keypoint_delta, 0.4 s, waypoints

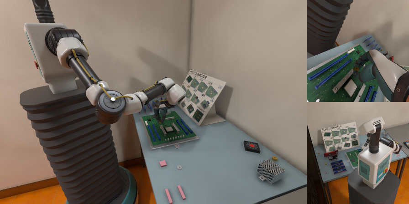R 18 435 706, -2 100 3, -60 -4 80, 8, tips 14 34 123, 24 57 126, 6 58 125, -10 42 56, -22 42 51. Base. Camera 510, -2 41 91, 100 6 0

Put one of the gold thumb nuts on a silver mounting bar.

R501502500495499506505500493t503514495i498490496m501495497r500500500l500500500 B500500500
